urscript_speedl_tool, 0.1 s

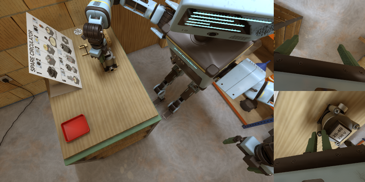R -188 691 520, 0 100 0, 30 0 95, 14. L 420 606 2, 0 100 0, 59 0 -81, 110. Base. Camera 838, 2 91 41, 100 -3 0

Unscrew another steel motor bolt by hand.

speedl(in_tool([-0.021, -0.005, 0.000, 0.02, 0.00, 2.12]), a=5) # right
rq_move(223) # right
speedl(in_tool([0.000, 0.000, 0.000, 0.00, 0.00, 0.00]), a=5) # left
rq_move(0) # left
set_base([0.000, 0.000, 0.00])
